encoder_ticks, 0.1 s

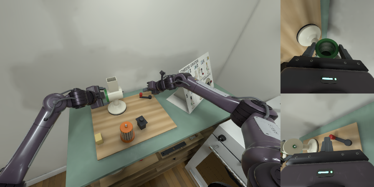R joints 60 54 -64 78 -39 5 -69, 697 -238 100, 61 51 -60, 9 -81 -59, 0. L joints 44 22 -34 89 -52 -41 0, 668 23 143, 64 -45 -62, 71 6 70, 78. Torso joints 779. Base. Camera 138 -27 597, 71 -23 -66, -30 -95 0
2736,2659,1323,2931,1604,2105,1268,0,2546,2295,1663,3062,1454,1583,2043,78,779,0,0,2048

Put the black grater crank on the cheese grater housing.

2746,2665,1311,2934,1595,2100,1240,40,2546,2295,1663,3063,1452,1584,2044,68,779,0,0,2048
